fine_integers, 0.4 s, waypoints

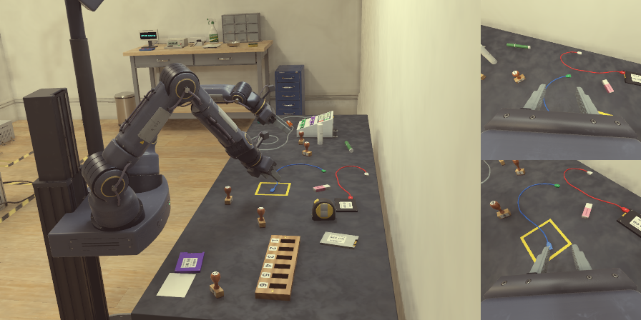R 535 130 81, 46 52 -72, 75 -66 0, 44. L 597 396 180, 75 4 -67, 6 -100 0, 60. Base. Camera 533 -1532 733, -6 94 -33, 100 4 -6
53467,13008,8139,-24231,-10939,-9767,4368,59692,39558,18002,-28452,-820,-12753,5985,0,0,0

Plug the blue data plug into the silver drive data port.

53519,13010,8222,-24230,-10942,-9766,4367,59719,39519,17983,-28451,-828,-12745,5985,948,-3017,978
